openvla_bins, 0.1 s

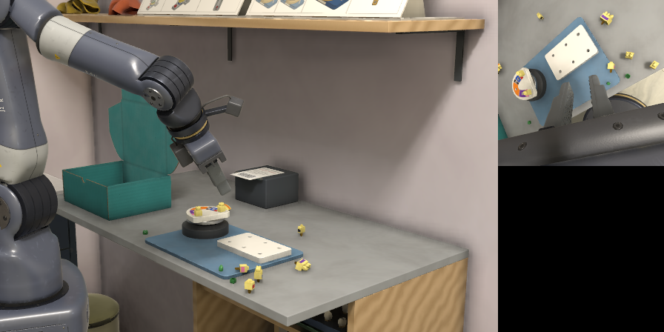R -51 30 1273, 36 72 59, 39 46 -80, 24. Camera 480, 0 -98 -22

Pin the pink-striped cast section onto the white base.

134 138 130 118 137 132 55
